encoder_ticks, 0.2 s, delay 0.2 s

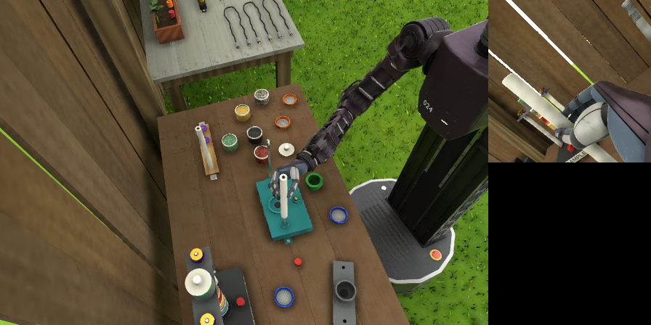R joints 11 22 -30 108 -20 -23 132, 545 -29 240, 55 84 -2, 84 -55 1, 14, tips 13 24 104, 18 50 106, 4 51 105, -11 51 102, -24 46 92. Torso joints 697. Base. Camera 741 380 1099, -14 -54 -83, -91 40 -10
2174,2294,1704,3282,1820,1789,3553,14,13,24,104,18,50,106,4,51,105,-11,51,102,-24,46,92,697,0,0,2048

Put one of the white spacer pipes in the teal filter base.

2118,2218,1763,3157,1738,1938,3553,0,14,38,100,18,42,103,4,47,104,-11,49,101,-24,46,92,696,0,0,2048
